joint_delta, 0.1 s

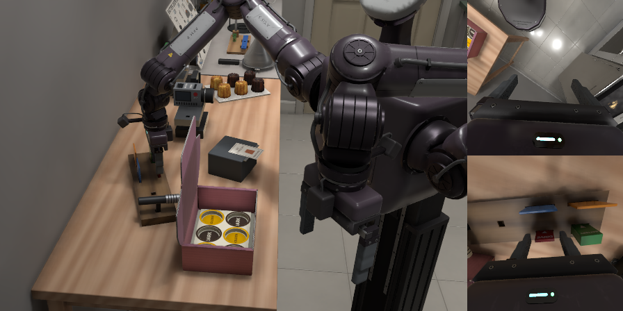R joints -15 120 -19 105 -48 19 -54, 366 -509 57, 0 0 -100, -25 -97 0, 58. L joints -10 145 32 105 -84 55 130, 414 282 369, 0 0 -100, 0 100 0, 110. Torso joints 727. Base. Camera 843 718 886, -44 -73 -52, -87 50 2

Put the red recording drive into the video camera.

R500500500500500500500468 B500500500
